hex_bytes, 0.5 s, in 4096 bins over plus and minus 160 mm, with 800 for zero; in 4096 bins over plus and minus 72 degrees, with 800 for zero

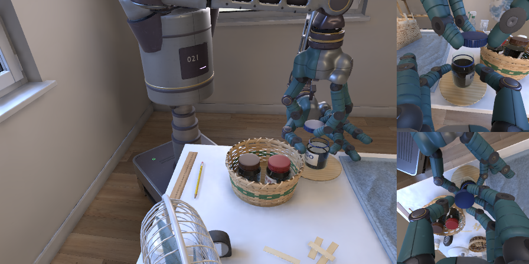R 318 468 761, 0 100 -1, 86 -1 -50, 57, tips 0 -39 232, 37 23 233, 0 46 235, -37 22 234. L 344 568 766, -11 19 -98, -99 0 11, 68, tips 0 50 232, 37 -140 226, 0 -47 235, -37 -125 232. Camera 632, -4 53 85, 100 8 0

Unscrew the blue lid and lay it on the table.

6E04437FE804801A44CAF80080C7F08008008008008008008008008007FF7FC7FD80180080087E8008B280180075477F800744802800675710
